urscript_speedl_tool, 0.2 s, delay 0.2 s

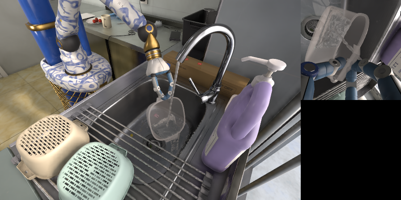R 63 379 408, 28 76 -59, 38 -65 -66, 4, tips 0 -18 146, 6 4 145, -5 4 146. Base. Camera 1234, 1 70 71, 100 -2 0

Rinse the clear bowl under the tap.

speedl(in_tool([0.018, 0.006, 0.006, 0.00, 0.00, 0.00]), a=5)
rq_move(227)
set_thumb([0.000, 0.000, 0.000])
set_index([0.000, 0.000, 0.000])
set_middle([0.000, 0.000, 0.000])
set_base([0.000, 0.000, 0.00])
